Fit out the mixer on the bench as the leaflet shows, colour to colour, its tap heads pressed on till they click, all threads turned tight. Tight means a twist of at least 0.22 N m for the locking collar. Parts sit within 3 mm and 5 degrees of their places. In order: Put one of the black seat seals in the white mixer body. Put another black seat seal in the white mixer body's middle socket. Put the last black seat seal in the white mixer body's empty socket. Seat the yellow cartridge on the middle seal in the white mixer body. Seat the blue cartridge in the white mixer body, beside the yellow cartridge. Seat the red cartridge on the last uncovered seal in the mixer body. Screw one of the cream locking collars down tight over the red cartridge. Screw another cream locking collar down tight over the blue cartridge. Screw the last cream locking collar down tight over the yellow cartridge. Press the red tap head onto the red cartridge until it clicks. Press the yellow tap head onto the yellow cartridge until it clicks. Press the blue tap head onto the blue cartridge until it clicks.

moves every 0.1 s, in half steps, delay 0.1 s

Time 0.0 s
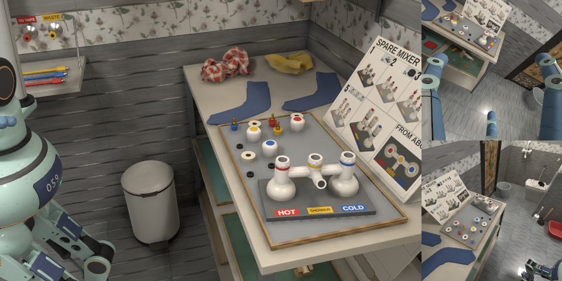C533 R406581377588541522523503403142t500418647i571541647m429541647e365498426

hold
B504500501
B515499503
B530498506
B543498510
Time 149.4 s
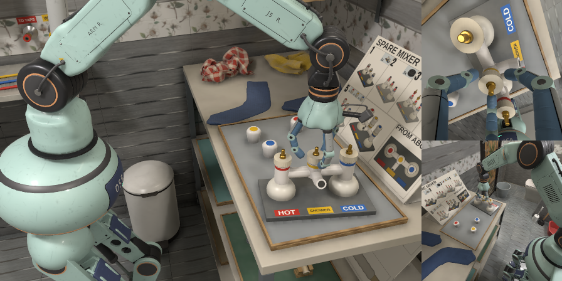C533 R551628425500600500429500429048t500468647i528516646m472516646e475527441

R500500500500390500500
R500500500500390500500
R500500500502390499500
R500500500502390499500
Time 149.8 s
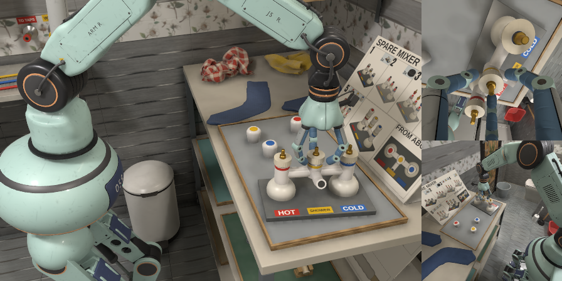C533 R551628425500600500505500400048t500468647i528516646m472516646e475527441

R500500500500390500500
R500500500500390500500
R500500500500390500500
R500500500500390500500
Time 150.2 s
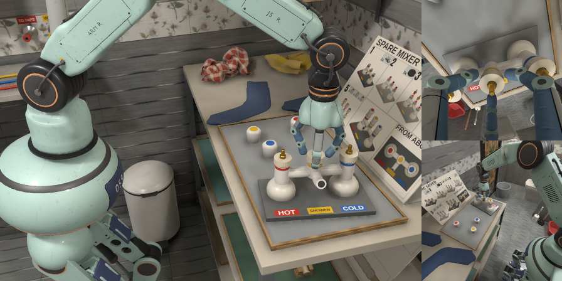C533 R551628425500600500577500436048t500468647i528516646m472516646e475527441

R500500500500390500500
R500500500502392499500
R500500500502390499500
R500500500500390500500
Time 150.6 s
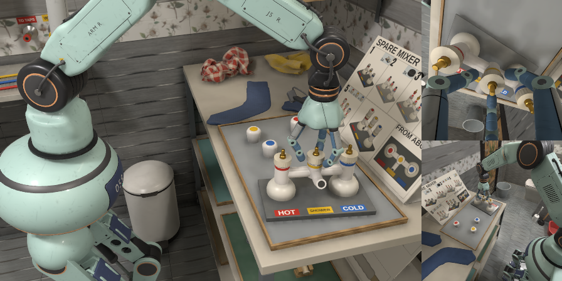C533 R551628425500600500599500513048t500468647i528516646m472516646e475527441

R500500500499390498500
R500500500499390498500
R500500500500388500500
R500500500500388500500
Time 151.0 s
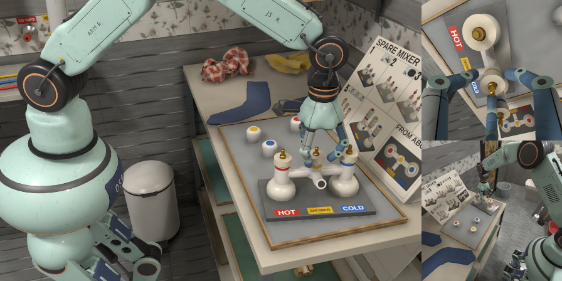C533 R551628425500600500557500582048t500468647i528516646m472516646e475527441

R500500500500390500500
R500500500500392500500
R501500502500390500500
R500500500500390500500t500501500
